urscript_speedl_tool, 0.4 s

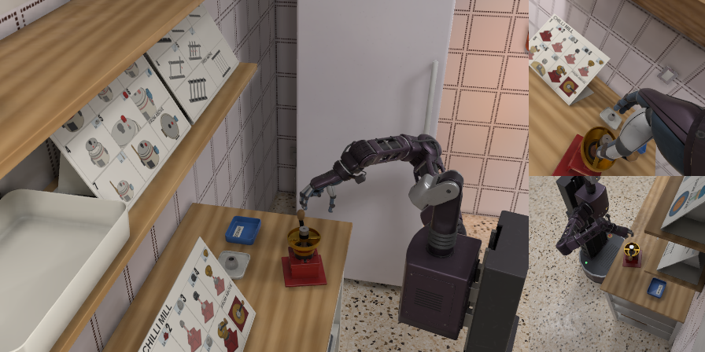R 128 1010 1430, -17 97 -17, -98 -17 2, 63, tips 13 1 105, 20 75 105, 5 78 105, -9 34 56, -18 33 51. Base. Camera 1281, -1 53 85, 100 3 0

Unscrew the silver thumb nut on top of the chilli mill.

speedl(in_tool([-0.069, 0.061, 0.070, 0.34, -0.31, -0.12]), a=5)
rq_move(121)
set_thumb([0.000, 0.018, 0.000])
set_index([0.000, -0.023, 0.000])
set_middle([0.000, -0.024, 0.000])
set_ring([0.000, 0.000, 0.000])
set_little([0.000, 0.000, 0.000])
set_base([0.000, 0.000, 0.000])
